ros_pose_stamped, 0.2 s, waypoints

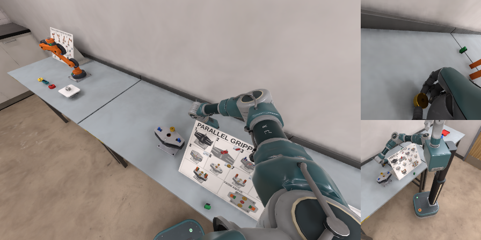R 536 -387 809, 0 2 -100, -37 -93 -1, 12, tips 18 27 107, 18 64 109, 6 44 66, -9 40 59, -21 40 53. Base. Camera 127 -33 1514, 60 -23 -76, -36 -93 0
pose: {position: {x: 0.5363, y: -0.3874, z: 0.8090}, orientation: {x: -0.982, y: 0.188, z: 0.002, w: 0.008}}
gripper: {position: 0.0121}
thumb: {thumb_x: 0.0179, thumb_y: 0.0271, thumb_z: 0.1070}
index: {index_x: 0.0182, index_y: 0.0645, index_z: 0.1085}
middle: {middle_x: 0.0064, middle_y: 0.0438, middle_z: 0.0665}
ring: {ring_x: -0.0094, ring_y: 0.0400, ring_z: 0.0586}
little: {little_x: -0.0211, little_y: 0.0396, little_z: 0.0534}
base: {forward: 0.0000, left: 0.0000, turn_left: 0.000}

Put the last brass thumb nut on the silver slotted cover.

pose: {position: {x: 0.5370, y: -0.3871, z: 0.8570}, orientation: {x: -0.982, y: 0.189, z: 0.002, w: 0.008}}
gripper: {position: 0.0000}
thumb: {thumb_x: 0.0183, thumb_y: 0.0358, thumb_z: 0.1033}
index: {index_x: 0.0197, index_y: 0.0537, index_z: 0.1036}
middle: {middle_x: 0.0064, middle_y: 0.0438, middle_z: 0.0635}
ring: {ring_x: -0.0095, ring_y: 0.0408, ring_z: 0.0571}
little: {little_x: -0.0211, little_y: 0.0406, little_z: 0.0514}
base: {forward: -0.0001, left: 0.0001, turn_left: 0.000}
